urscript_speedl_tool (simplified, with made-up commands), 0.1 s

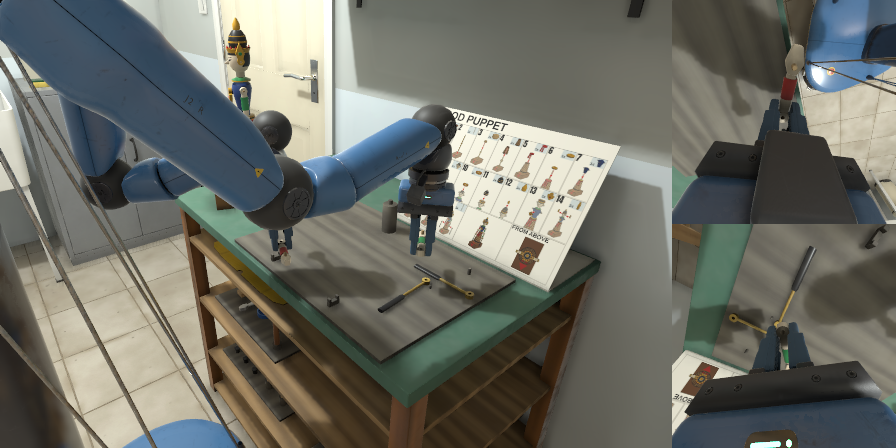R 159 423 737, -1 100 -6, -98 0 21, 16. L -110 448 798, 4 100 -8, -97 2 -23, 16. Base. Camera 520, 0 45 89, 100 0 0

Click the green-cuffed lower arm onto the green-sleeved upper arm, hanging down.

right: speedl(in_tool([0.014, -0.049, -0.032, -0.05, 0.03, 0.70]), a=5)
right: rq_move(254)
left: speedl(in_tool([0.000, 0.000, 0.000, -0.01, 0.04, -0.43]), a=5)
left: rq_move(254)
set_base([0.000, 0.000, 0.00])
